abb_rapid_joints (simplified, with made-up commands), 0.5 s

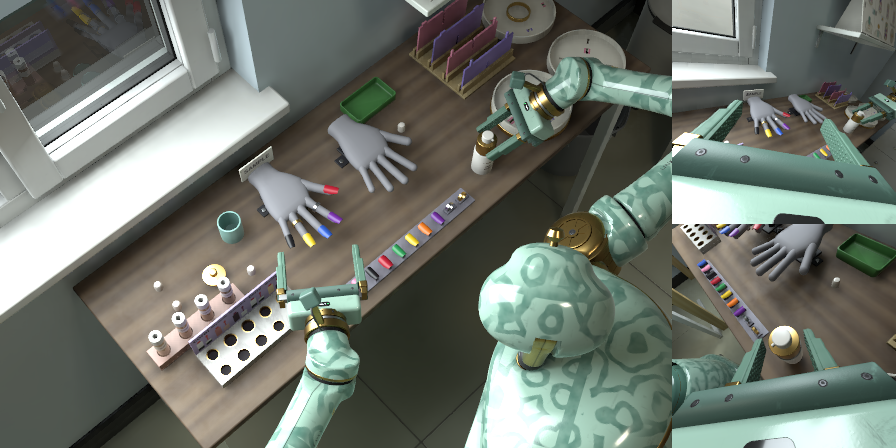R joints 81 132 -81 120 -42 53 -91, 375 -492 830, 59 42 -69, 57 -82 -2, 54. L joints 131 32 -105 126 16 -34 -73, 547 -79 965, 48 -86 -17, -88 -48 -1, 110. Torso joints 102. Base. Camera 247 446 2164, 22 -43 -88, -92 -39 -4
T_ROB_R: MoveAbsJ [81.2,132.5,-80.6,120.1,-42.3,52.5,-90.8], v10, fine, tool0;
T_ROB_R: g_MoveTo 53.9;
T_ROB_L: MoveAbsJ [131.4,32.0,-104.7,126.2,16.5,-34.2,-73.1], v10, fine, tool0;
T_ROB_L: g_MoveTo 110.0;
Set_torso [102.1];
Set_base [0.0,0.0,0.0];

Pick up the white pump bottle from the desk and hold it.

T_ROB_R: MoveAbsJ [80.2,129.2,-81.7,121.5,-42.5,46.5,-87.7], v60, fine, tool0;
T_ROB_L: MoveAbsJ [131.4,32.0,-104.7,126.2,16.4,-34.2,-73.1], v10, fine, tool0;
Set_base [-0.2,-0.1,0.0];
